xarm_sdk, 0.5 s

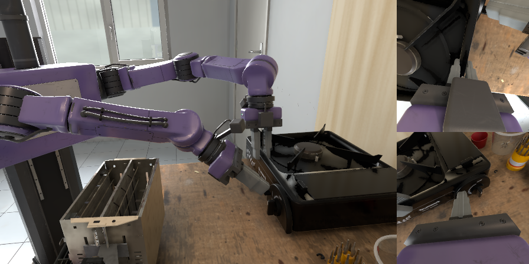R 707 196 59, 71 36 -60, 45 -89 0, 0. L 650 310 78, 15 -15 -98, -71 -71 0, 17. Camera 899 -234 369, -61 71 -36, 77 64 -4
right.set_servo_cartesian([706.9, 195.9, 58.6, 179.9, -53.1, 27.1])
right.set_gripper_position(0)
left.set_servo_cartesian([650.3, 309.7, 77.7, -179.9, -12.0, -45.2])
left.set_gripper_position(152)

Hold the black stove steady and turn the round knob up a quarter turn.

right.set_servo_cartesian([706.2, 195.5, 27.4, 179.8, -53.2, 27.0])
left.set_servo_cartesian([648.4, 308.6, 80.4, -180.0, -11.9, -45.4])
left.set_gripper_position(0)
